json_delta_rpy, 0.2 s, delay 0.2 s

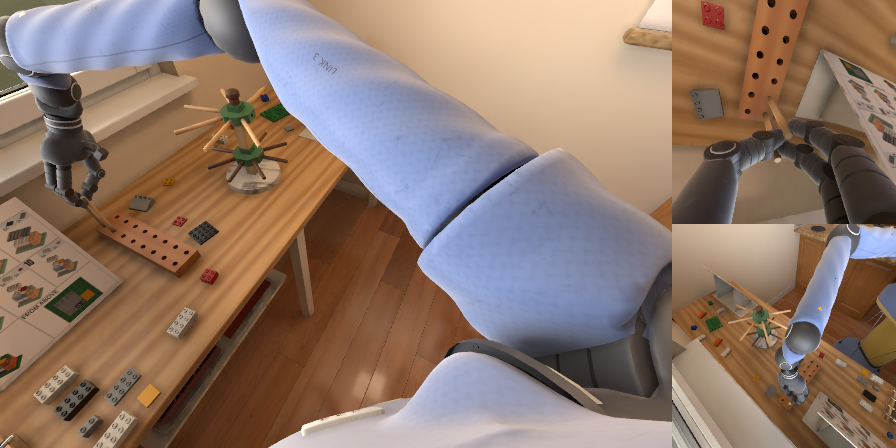R 876 336 166, -9 35 -93, -78 56 29, 0, tips 0 -10 176, 15 14 179, -15 3 174. Base. Camera 129 -32 687, 59 -26 -76, -40 -91 0

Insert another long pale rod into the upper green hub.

{"arm": {"position": {"x": -0.1, "y": -1.1, "z": 29.7}, "rotation": {"roll": 0.3, "pitch": -0.1, "yaw": 0.2}}}
